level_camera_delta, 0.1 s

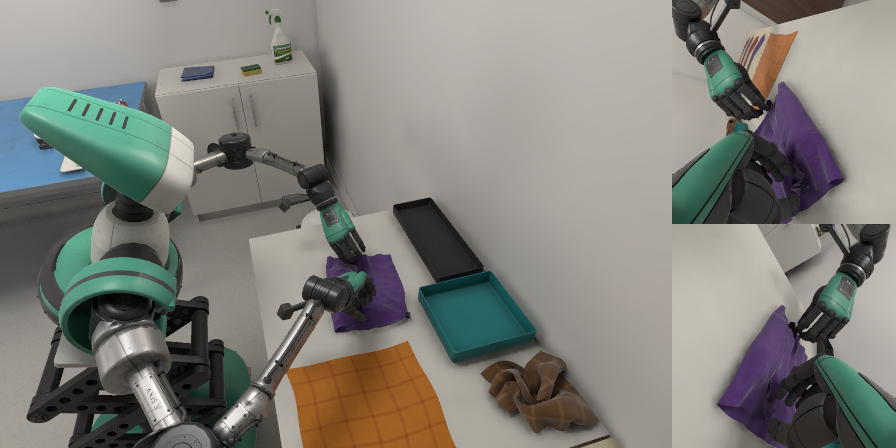R 12 759 635, 42 91 4, -4 -3 100, 22, tips 15 28 124, 21 66 126, 4 65 125, -12 66 121, -28 68 110. L -8 763 825, 43 90 4, -13 2 99, 22, tips 15 -28 124, 21 -65 126, 4 -65 126, -12 -66 122, -28 -68 109. Base. Camera 802, -3 63 78, 100 5 0

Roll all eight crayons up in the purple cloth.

R497510499500500500500t500500501i500500500m500500500r500500500l500501500 L496510499500500500501t500500500i500500500m500500500r500500500l500500500 B500500500
